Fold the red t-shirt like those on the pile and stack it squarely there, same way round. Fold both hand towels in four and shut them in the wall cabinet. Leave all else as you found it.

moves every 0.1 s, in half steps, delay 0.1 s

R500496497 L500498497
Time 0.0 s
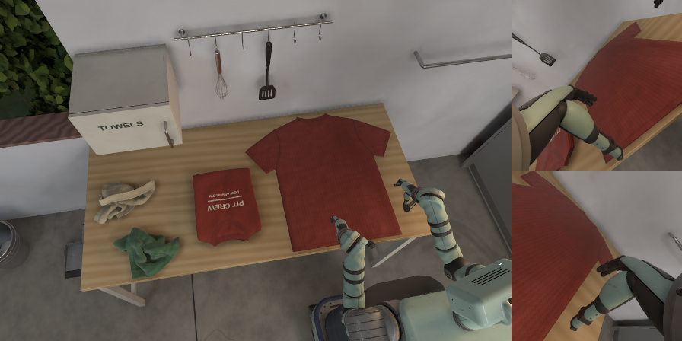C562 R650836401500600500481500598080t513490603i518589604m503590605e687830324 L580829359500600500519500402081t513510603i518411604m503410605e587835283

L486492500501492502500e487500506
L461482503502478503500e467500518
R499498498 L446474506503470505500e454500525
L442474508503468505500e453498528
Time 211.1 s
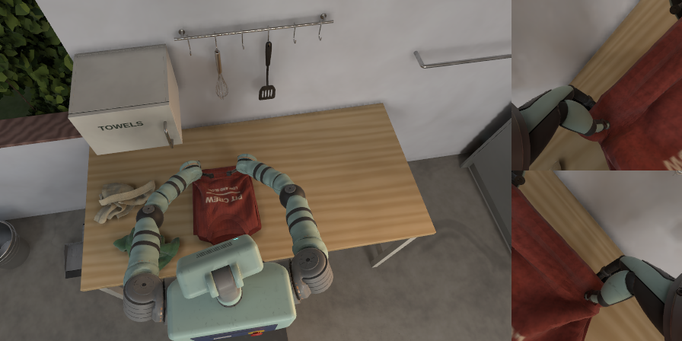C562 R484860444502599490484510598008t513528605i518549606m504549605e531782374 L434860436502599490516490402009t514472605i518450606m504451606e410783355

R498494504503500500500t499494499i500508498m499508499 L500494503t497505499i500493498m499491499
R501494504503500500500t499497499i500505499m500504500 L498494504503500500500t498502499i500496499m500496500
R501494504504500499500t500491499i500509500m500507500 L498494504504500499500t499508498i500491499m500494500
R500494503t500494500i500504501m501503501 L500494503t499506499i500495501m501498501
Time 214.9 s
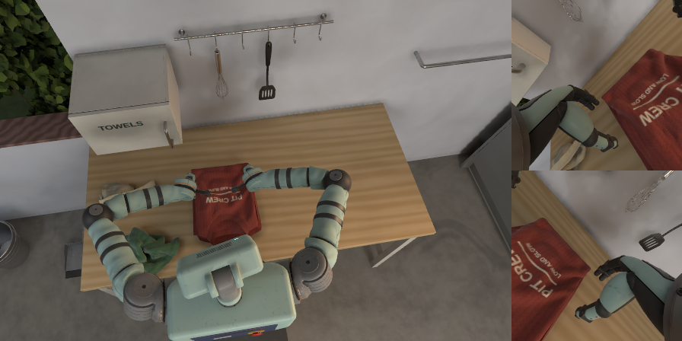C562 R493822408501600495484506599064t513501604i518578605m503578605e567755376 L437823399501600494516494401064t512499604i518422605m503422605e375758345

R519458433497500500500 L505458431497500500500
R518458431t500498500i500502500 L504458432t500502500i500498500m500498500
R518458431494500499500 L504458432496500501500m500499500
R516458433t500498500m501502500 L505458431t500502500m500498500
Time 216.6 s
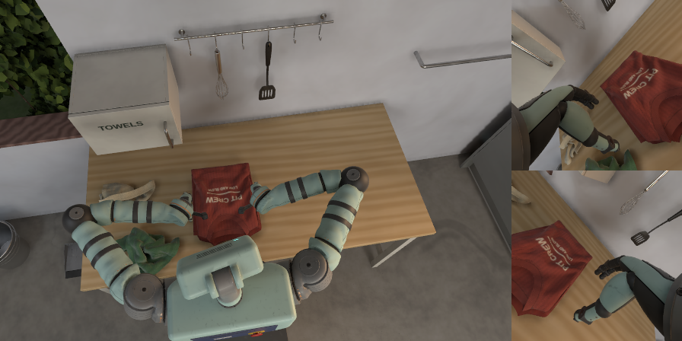C562 R500808384501600492484508598069t513498604i518580605m504581605e575743372 L438808373501600492516492402070t512502604i518420605m503420605e370746340

B497509500
B493518500
B488527500
B484535501
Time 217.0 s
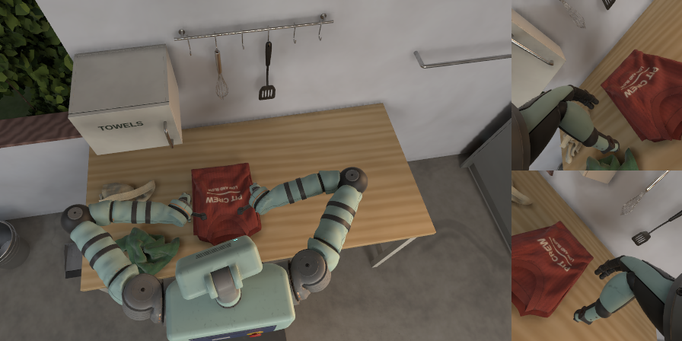C562 R496808382501600491484509598069t513498604i518580605m504581605e568743368 L435808371500600491516491402070t512502604i518420605m503420605e363746336

B481543501
B479550501
B477555501
B475559501
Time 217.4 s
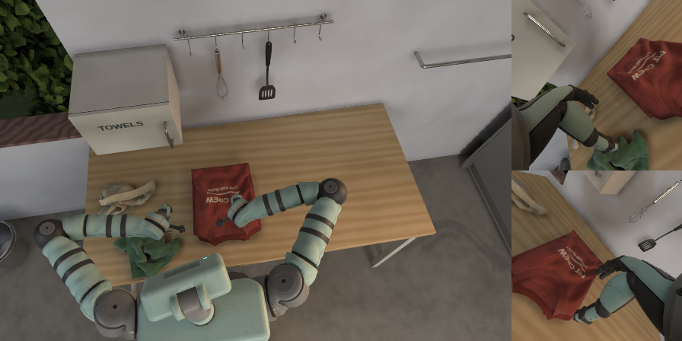C562 R479808371501600492484508598069t513498604i518580605m504581605e554743359 L418808360501600492516492402070t512502604i518420605m503420605e349746327

B474560501
B474561501
B474561501
B475559501
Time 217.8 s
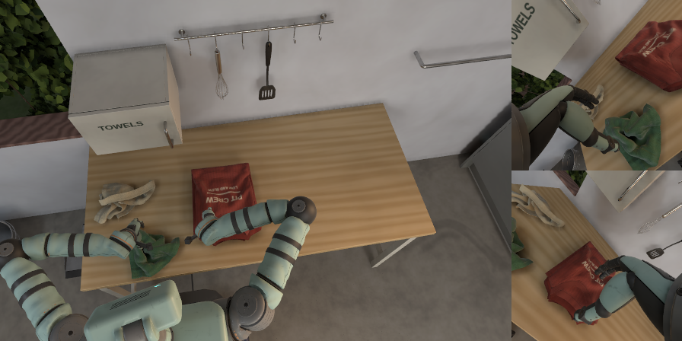C562 R455808356501600492484508598069t513498604i518580605m504581605e530743344 L393808345501600492516492402070t512502604i518420605m503420605e325746311

B477555501
B479550501
B481543501
B484536500
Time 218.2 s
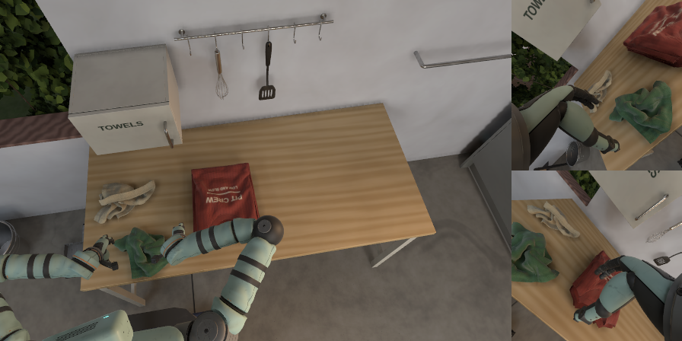C562 R431808341502600492483508598069t513498604i518580605m504581605e507743330 L369808330502600492517492402070t512502604i518420605m503420605e302746297

B488528500
B492519500
B496509501
hold
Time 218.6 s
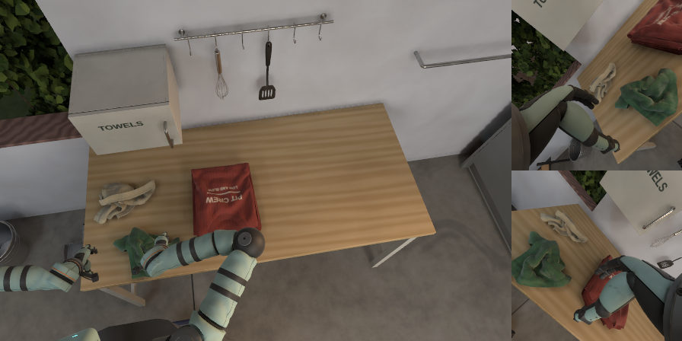C562 R419808333502600492483508598069t513498604i518580605m504581605e495743322 L357808322501600492517492402070t512502604i518420605m503420605e290746289

hold
hold
hold
hold
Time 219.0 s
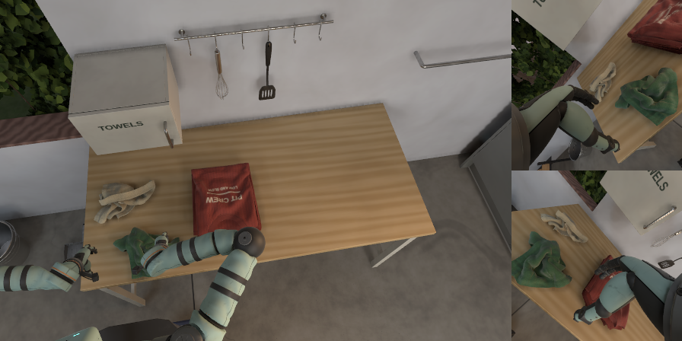C562 R420808334501600492483509598069t513498604i518580605m504581605e495743322 L359808323501600492517491402070t512502604i518420605m503420605e290746289

hold
hold
hold
hold
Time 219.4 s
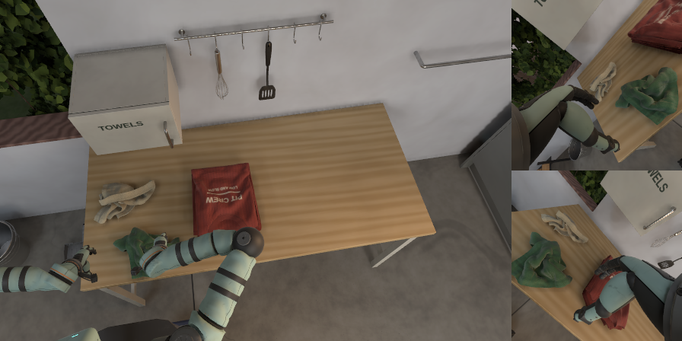C562 R419808333502600492483508598069t513498604i518580605m504581605e495743322 L358808323501600492517492402070t512502604i518420605m503420605e290746289

B499500500
B490498500
B475494499
B461491499
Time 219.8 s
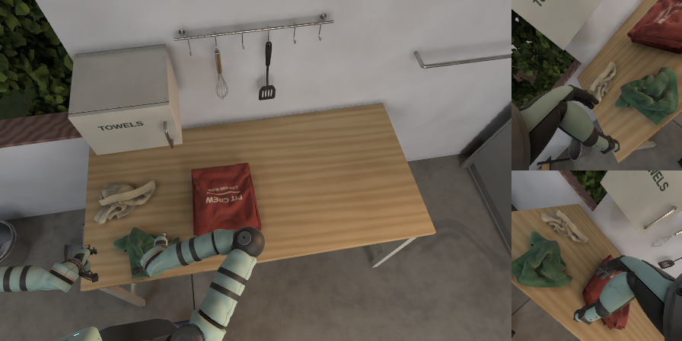C562 R420808332502600491483509598069t513498604i518580605m504581605e497743318 L358809322501600491517491402070t512502604i518420605m503420605e292746284

B453489499
B450488499
B453489499
B463491499
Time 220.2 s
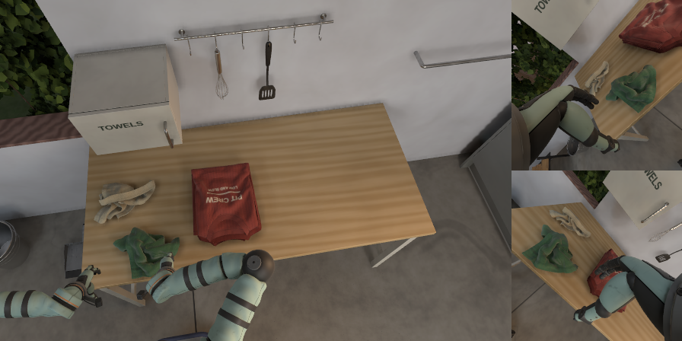C562 R429807309501600492483508598069t513498604i518580605m504581605e505743297 L368807299501600492516492402070t512502604i518420605m503420605e300745264

B478495500
hold
hold
hold
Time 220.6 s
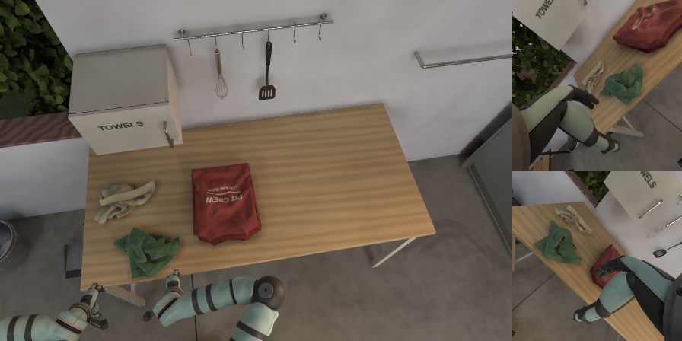C562 R433807303501600492483508598069t513498604i518580605m504581605e507743292 L371808292501600492517492402070t512502604i518420605m503420605e302746259

hold
hold
hold
hold
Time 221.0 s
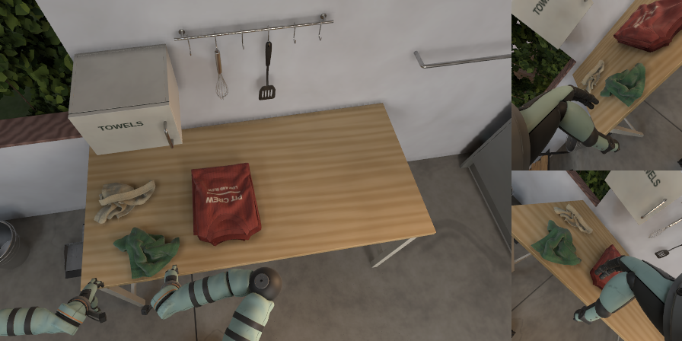C562 R432808305502600492484509598069t513498604i518580605m504581605e507743292 L370808294501600492516491402070t512502604i518420605m503420605e302746259

hold
hold
hold
R499500498 L499500498
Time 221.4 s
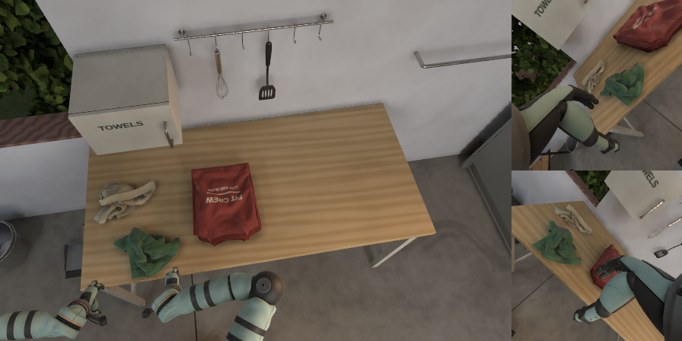C562 R432808304501600492483508598069t513498604i518580605m504581605e507743292 L371808293501600492516492402070t512502604i518420605m503420605e302746259

R501510494e501516502 L501510494e498514501
R503526493e501534504 L503526493e501528504
R502540496e499548506 L502540496e500542507
R500546500e500552507 L500546500e499548508
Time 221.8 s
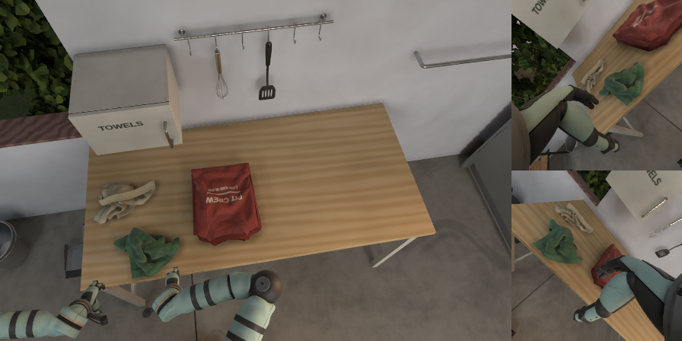C562 R432811303501600492484508598069t513498604i518580605m504581605e507747293 L371811293501600492516492402070t512502604i518420605m503420605e302749260

R498544501e499550508 L498546501e499546508
R500542500500500500500e499548508 L500542500e499544508
R500536497e500544507 L500536497e499542508
R500532497e500540507 L502532496500500500500e499538508
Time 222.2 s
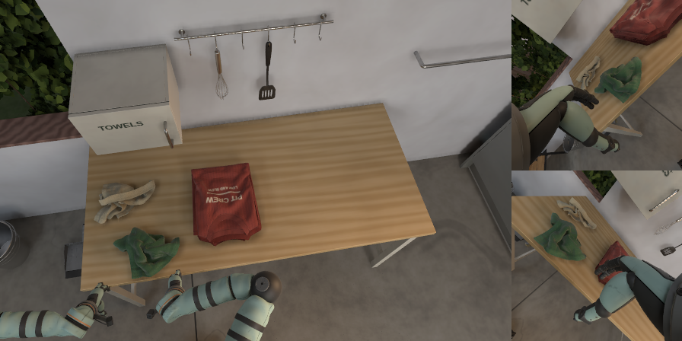C562 R432824304501600491483509598069t513498604i518580605m504581605e507760295 L371824293501600492516491402070t512502604i518420605m503420605e302762262

R500530497e499536508 L502530496e499534508
R500530497e499536508 L500530497e499534508
R500524497e499532508 L499524498e499528508
Re500518507 L500508497e499514506
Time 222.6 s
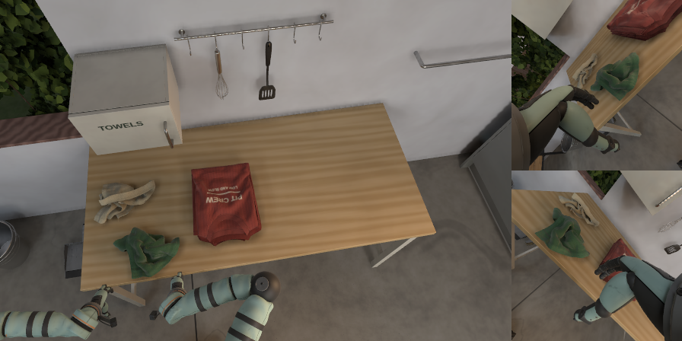C562 R432830304501600492483509598069t513498604i518580605m504581605e507767296 L371830293501600492516491402070t512502604i518420605m503420605e302767263

hold
hold
hold
hold
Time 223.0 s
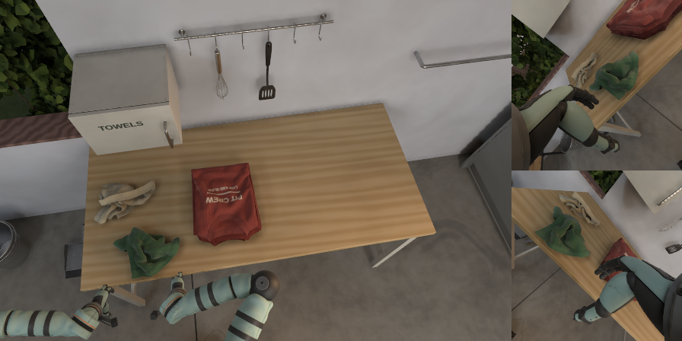C562 R432831304501600492483508598069t513498604i518580605m504581605e507768297 L371831293501600492516492402070t512502604i518420605m503420605e301769264

R492504520511492505500t500501500m500499500 L503512515511500502500i500499500
R486510544521482510500i499499500m500498500 L504524531522500504500
R485512552524480510500 L507528534528500505500
R485512552525480512500t500502500i500498500m500498500 L507526534528500505500m500499500
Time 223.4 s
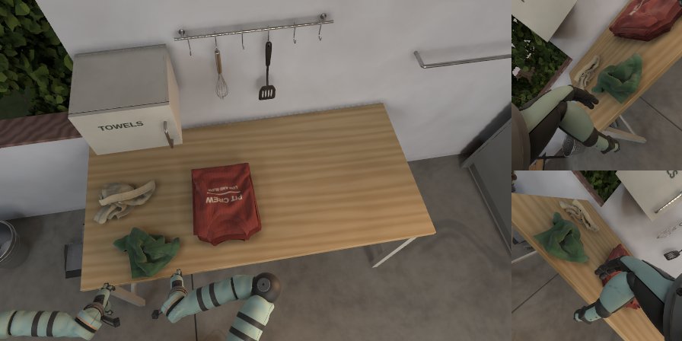C562 R430832308498600499477500597068t513499604i518580605m504580605e509772296 L371834297500600500516500401070t512502604i518419605m503419605e303772266

R485512549526480513500 L508526533528500505500
R485510549527480511500t500502500 L507526531528500505500
R484510550527478511500i500499500m500499500 L506526533529502504500
R483512549525478512500t500502500i500499500e515526490 L506528533528502502500t500501500i500499500
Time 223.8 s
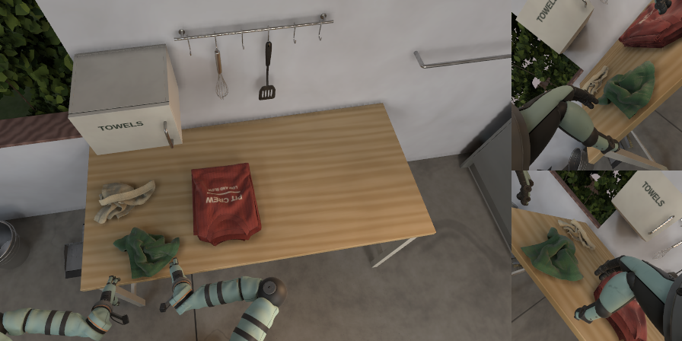C562 R426835322488598519462478590065t513501604i518578605m504578605e514781293 L373841306496597523516523404071t512502604i518419605m503419605e307784269

R484512550525480512500i500498500m500498500e509526492 L506528533527500503500
R483512553526480513500i500498500m500498500e507530493 L506528533528500505500
R483512553526478513500e503532493 L507532527525500504500
R485516549525478512500t500501500i500499500m500498500 L505538521521500502500
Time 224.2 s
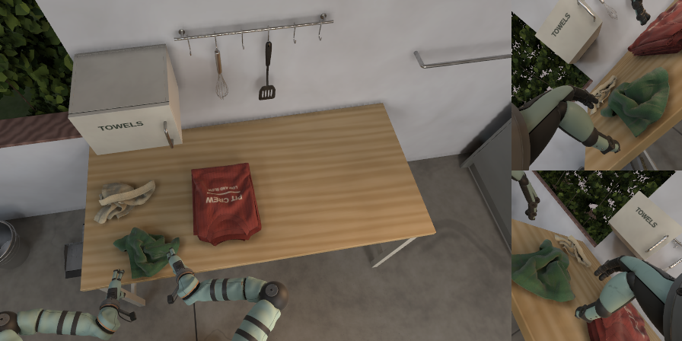C562 R422838335476591534451458577061t513502604i518576605m504577605e515787292 L374848315493590542514543411072t512503604i518418605m503419605e311794270

R488526542521480512500 L503542515518500502500
R491540533515482514500t500502500i500499500 L503546508517500503500
R493548529512484514500 L502548506514502502500e514554488
R495550531512484514500i500499500 L502550506514502502500e511558480
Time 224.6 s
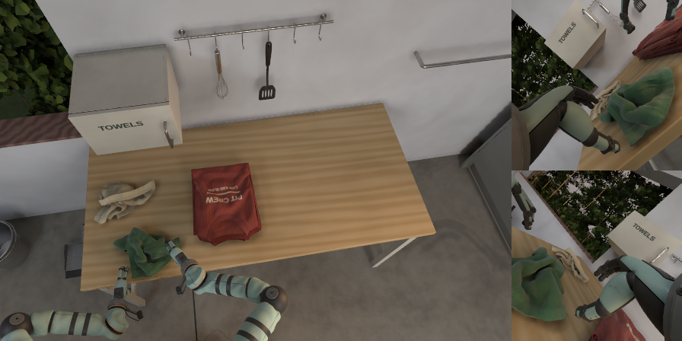C562 R420844343464584541446446564060t513503604i518576605m504575605e515795290 L375856318491584553514554417072t512503604i518418605m503419605e314801270

R492548530512482514500 L502548506514500502500e514558478
R489546530514482512500i500499500m500499500 L502546506514500502500e518552480
R489546530514482512500 L500548507514500502500e521546485
R493546532512484511500t500501500i500499500 L503550508516500501500e523546484
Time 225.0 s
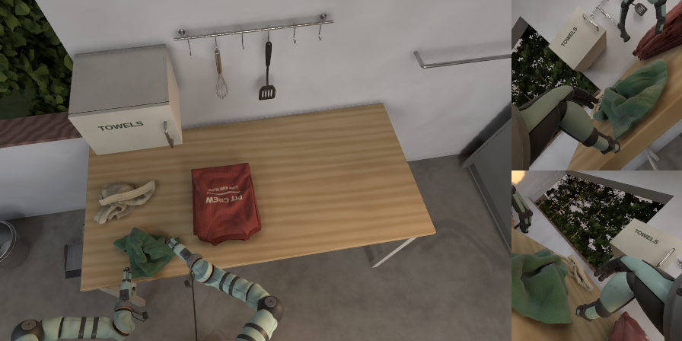C562 R417854350451576542444435551058t513504604i518575605m504575605e512814284 L375867321490578561512562423072t512503604i518418605m503419605e317814265

R501554533511486509500 L503548508514500500500e525548480
R502552528510486510500 L502544506513500501500e521544478
R498528514507492510500 L500526503e514526485
L499508498503500500500
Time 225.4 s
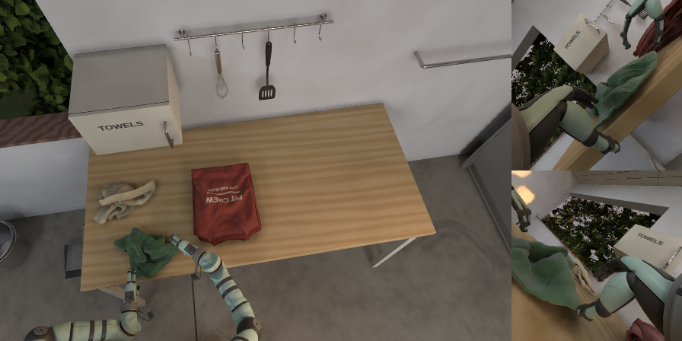C562 R416867358439568541444426538057t513505604i518574605m504574605e490840270 L376879323488571570511571430072t512503604i518418605m503419605e322825260

R499496498
hold
R499496498
R497502500 L500506500
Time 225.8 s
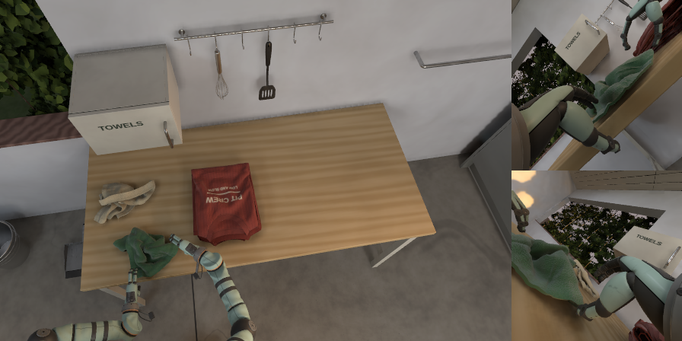C562 R416867358438567541445425537057t513505604i518574605m504574605e490840270 L376879323488570570511571431072t512503604i518418605m503419605e322825260

R496508501 L500514500
R496512501 L499518498
R497514500 L499518498
R497514500 L499516498e506514491
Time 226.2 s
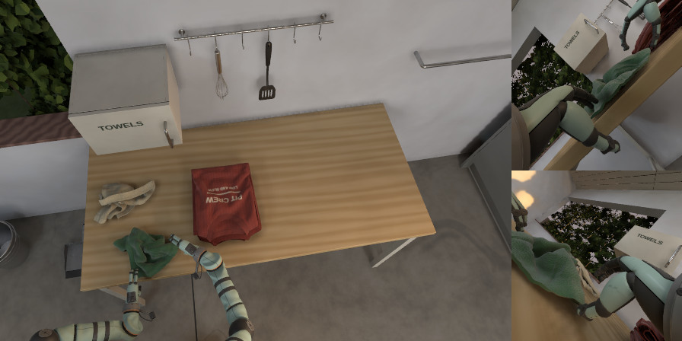C562 R415870359438567541445425537057t513505604i518574605m504574605e487841270 L375883323488570570512571430072t512503604i518418605m503419605e324827259

R496512501 L499514496e505516487
R494506502 L502508489e502512489
R491500504 L503502483
R487498506 L503500481i499502500
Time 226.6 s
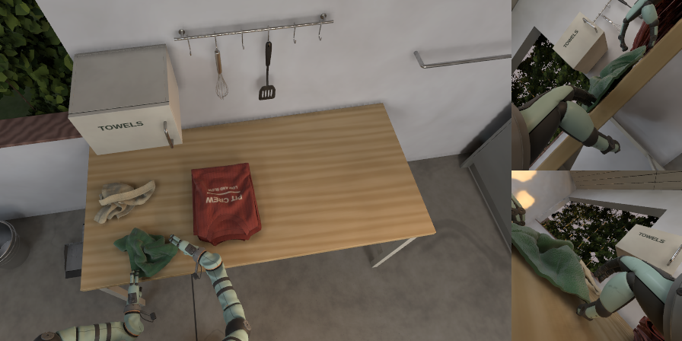C562 R414872359438567541445425537055t513506604i518574605m504574605e484841271 L376886322488570570511571431074t512503604i518417605m503417605e324830257

R487498506 L502498479m500503500
R487498506t499498501 L502498479
R489496505 L503500481i500503501
R489496505 L503500481m500503500
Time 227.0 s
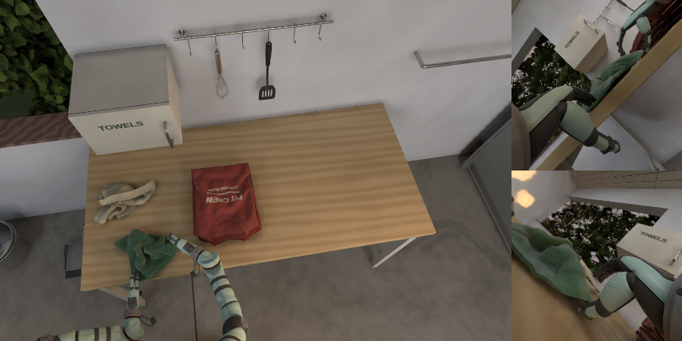C562 R412872361438567541445426538055t513507604i518574605m504574605e482840273 L376886318488570570511571431074t512503604i517417605m503417605e324831255

R489498505 L502500482m500504501
R492498503t499497500 L501498487i500504501
hold
Li500504501
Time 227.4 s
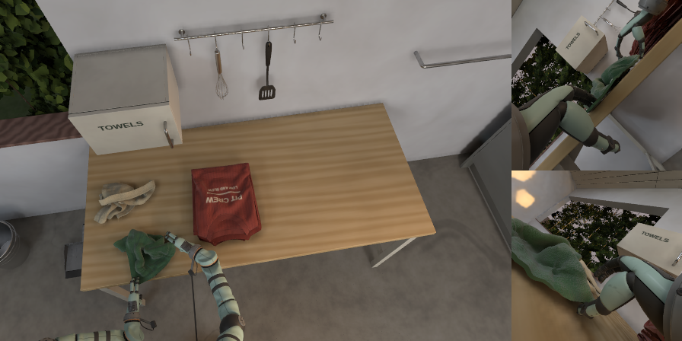C562 R410872362438567541445426538055t512506605i518574605m504574605e480839274 L377885315488570570511571431073t512503604i518417605m503417605e323832253

Rt500497499 L499500498m500504500
Rt500498499i500497500m500497500 Lt501497500i500504500
R500500497t501500500i500496500m500499500 L500498500t501495501i500503501m500502500
R500500497t501512500i500489500m500494500 L500496503t501485501i500509501m500505500
R502500496t502524497i499482498m500490499 L500496503t500496500i500505500
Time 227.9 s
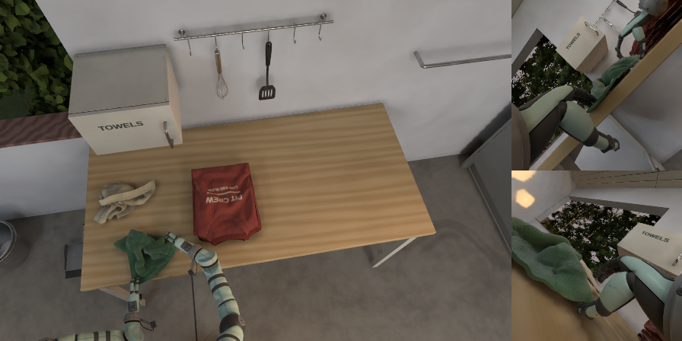C562 R410872362438567541445426538052t512507605i518571605m504573605e480839274 L377885315488570570511571431069t513500605i518418606m503418605e323832253

R503500498t502528494i499481497m500488498 L498494504t500498500i500503500m500505500
R503500498t499496500i500503500m499498500 L498494504t500501499i500498500m500505500
Rt499488502i501508502m499501501 L498494504t500498500i500497500m500505500
R502498496 L498494504m500505500
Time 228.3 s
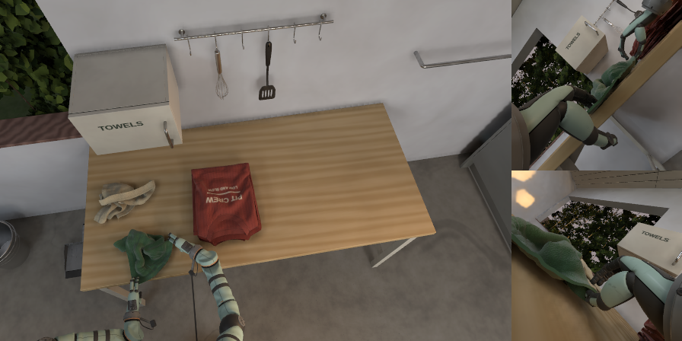C562 R410873362438567541445425538024t513524603i517559604m504564604e479840274 L377884316488570570511571431061t513495605i518420606m503422605e323832253

R502498496t500496501i500501501m500498501 L500494503t500496500m500505500
R502500496i500499500 L500494503m500505500
R502500496t500503500i500497500 L500492503t500497500m500505500
R502498496t500505499m500499499 L500492503t500497500m500505500
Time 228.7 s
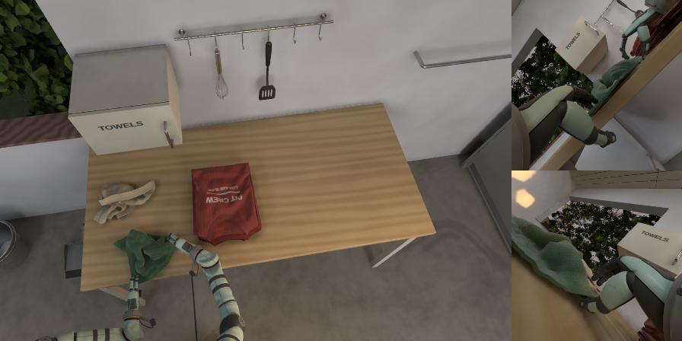C562 R411874362438567541445425537035t513515605i518563606m503563606e480840273 L377884317488570570511571431056t513491605i518418605m503427605e322831254

R502498496t500511498i500493499m500497499 L500494503t500497500m500505500
R502500496t500501500i500498500m500498500 L500494503t500497500m500505500
R503500498t501510498i500492498m500496499 L500492503t500495500m500507500
R503498498t500499500i500499500m500499500 L500492503t500497500m500505500e500492510
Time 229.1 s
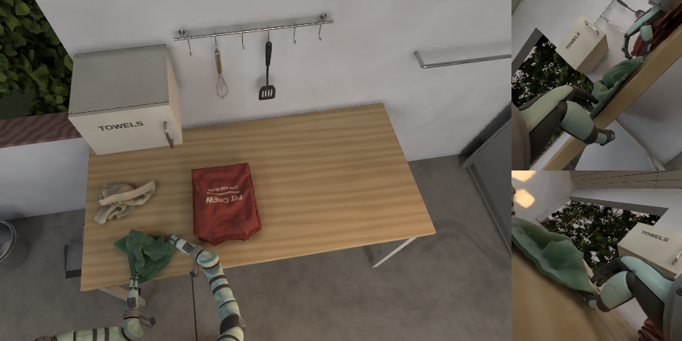C562 R411874361438567541445425538025t513522604i518559605m503561605e480840273 L376883318488570570511571430051t513488605i518418605m503432605e322830254

R502498496t500502500i500496500m500495500 L500494503t500495500m500507500
R502500496 L500494500t499492500
R502498496t499501501i500497501 L500492497t499495500m500505500
R502498496t500502500i500497500m500495500 L499492496t500494500m500505500
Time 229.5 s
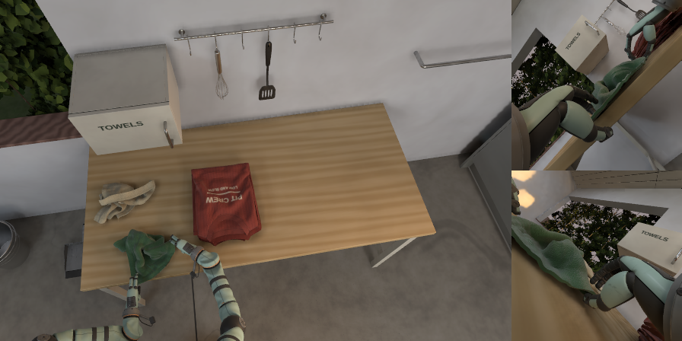C562 R412875361438567541445425538019t513524604i518554605m503556605e480841273 L376881319489570570511571430040t513481605i518418605m503439605e322829256

R502500496t500503500i500495500m500495500 L499494496m500505500
R502500496t500504500 L500494497t500496500m500505500
R502498496i500495500m500495500 L500492497t500496500m500506500
R503498498t500503500m500496500 L500492497t500496500m500506500
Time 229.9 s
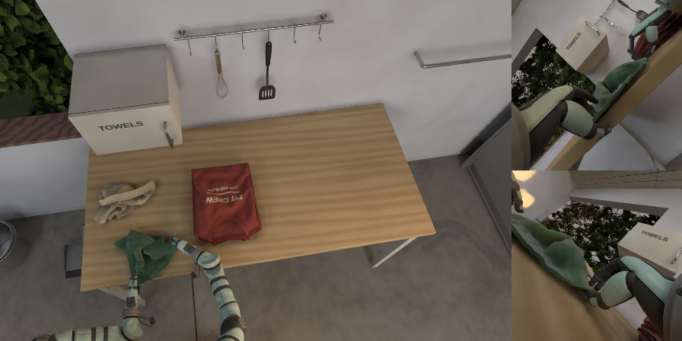C562 R412875361438567541445425537011t513527604i518550605m503552605e480841272 L376881318488571570511571430035t513477605i518418605m503443606e321829256

R503498498t500504500i500495500m500495500 L501492494t500496500m500506500
R502498496i500494500m500495500 L501494494t500496500m500507499
Rt500504500i500494500m500495500 L501496494t500496500m500507499
R500496497t500504500i500494499m500495500 Lt500496500m500507499
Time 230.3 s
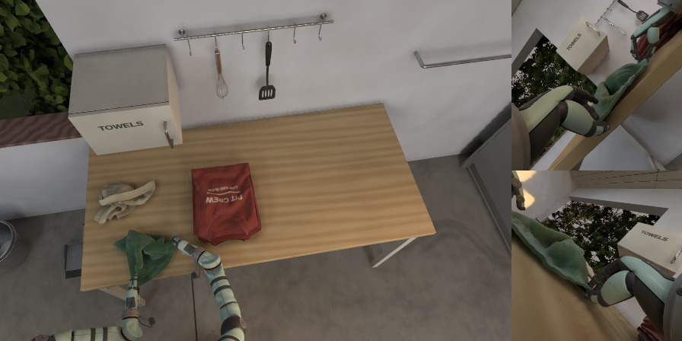C562 R413876360438567541445425538003t513530604i518546606m503546605e481841272 L376880318488571570511571430027t513473605i518418605m503449606e321829255

Rt500505500i500493498m500495500 Lt500495500m500506500
Rt500507500m500494500 Lt500495500m500506500
Rt500507498i499494498m500497499 Lt500495500m500507499
Rt502523491i497485493m501492496 Lt500495500m500502499
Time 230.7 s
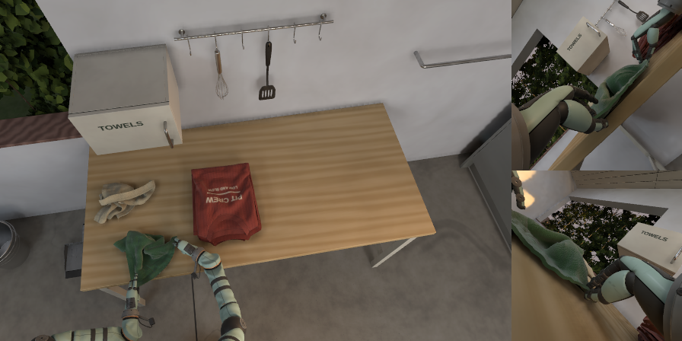C562 R413876360438567541445425537000t513529606i519543606m503541606e481841272 L377879317488570570511571431019t513467605i518418605m503453607e321829255

Rt504536482i496476487m501488493 Lt500494500
Rt505541476i495472483m501487492 Lt500493499
Ri494473484 Lt500489496i500506501m501505498
Lt502475489i500517501m501512496
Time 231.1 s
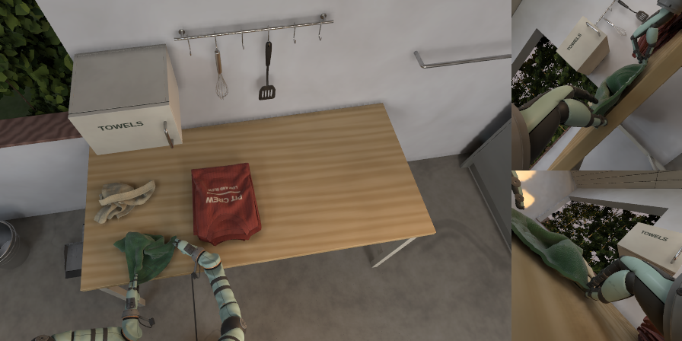C562 R413876360438567541445425538000t513532605i519543606m504533601e481841272 L377880317488571570511571430015t513464605i518419606m503454606e321829255

Rm500495497 Lt504464479i499526499m501516493
Rt505538477 Lt504464478i499524498m501517492
Lt502472482i500518496m502518491
Lt501475483i500515496
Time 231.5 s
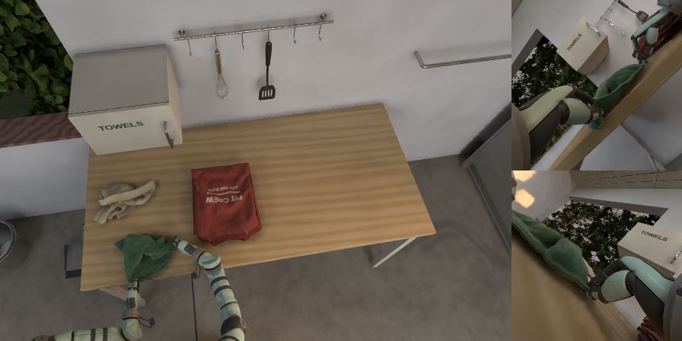C562 R413876360438567541445425538000t513532605i519543606m504532602e481841272 L376880317488570570511571430000t519446598i517435606m504463603e321829255

Lt499480486i500517495
Lm501507496
Li500518496m501504498
hold
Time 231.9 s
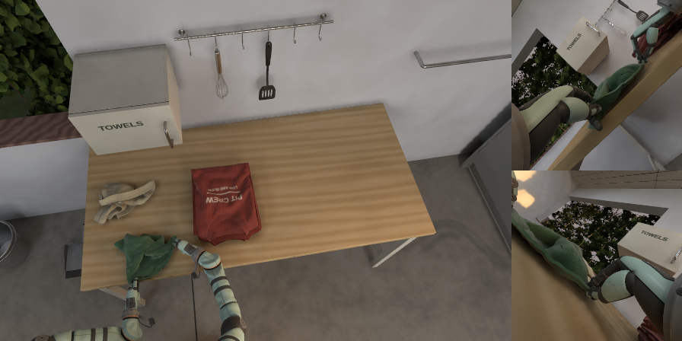C562 R413876360438567541445425538000t513532605i519543606m504532601e481841272 L377880318488570570511571430000t519443598i517434605m505472599e321829255

hold
R500492497 L499492498
R500468493498508494500 L495472496496500501500
R499444488496516488500 L492454496492500499500e474472508
R496436483496516488500 L494450495492500499500e475468510
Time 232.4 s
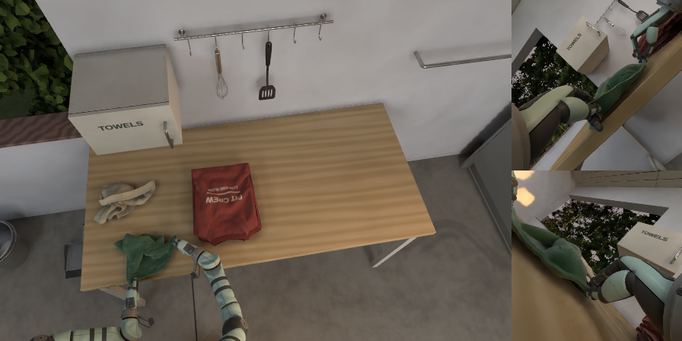C562 R413872360442569543444428541000t513532605i519543606m504532601e488840271 L376876317488572568511569429000t519443598i517434605m505472599e318826256

R490438482496514491500 L495454496492500499500
R489440481497514495500 L493454500492500499500
R501448480493520493500 L490450502492500499500
R510456479491526487500e521380566 L487444502489500498500
